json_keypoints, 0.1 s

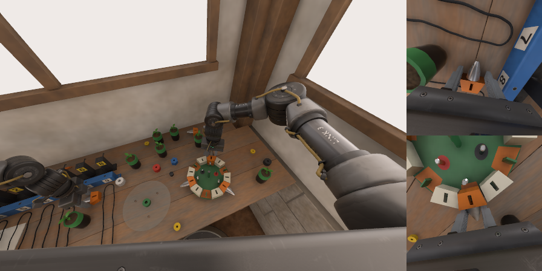R 524 -69 879, 0 0 -100, 20 98 0, 29. L 327 520 853, 0 0 -100, 93 36 0, 50. Base. Head -3 50. Camera 127 -3 1520, 64 -3 -77, -5 -100 0
{"right": {"points": [524.7, -69.2, 998.8, 519.3, -93.3, 878.8, 529.3, -45.0, 878.8]}, "left": {"points": [327.7, 520.2, 973.3, 360.1, 532.3, 853.2, 294.7, 507.2, 853.4]}, "base": [0.0, 0.0, 0.000], "head": [-0.047, 0.874]}

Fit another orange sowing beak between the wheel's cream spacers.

{"right": {"points": [524.9, -68.9, 993.2, 519.6, -92.1, 873.2, 529.2, -45.8, 873.2]}, "left": {"points": [327.5, 519.9, 968.0, 359.9, 532.0, 847.9, 294.5, 506.9, 848.1]}, "head": [-0.046, 0.873]}
